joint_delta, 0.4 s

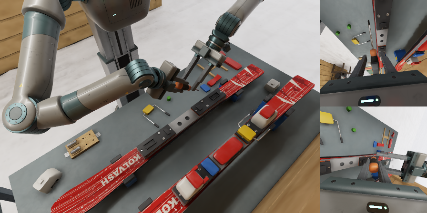R joints 58 41 -69 122 81 -57 72, 488 -1 249, 1 71 -71, 0 71 71, 29. L joints 77 46 -95 122 87 -43 -19, 487 35 239, -1 -66 -75, 100 -1 0, 53. Torso joints 892. Base. Camera 833 -361 801, -48 33 -81, 62 78 -4

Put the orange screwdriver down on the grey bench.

R500501500500501501499471 L487484496493474507516500 B500500500
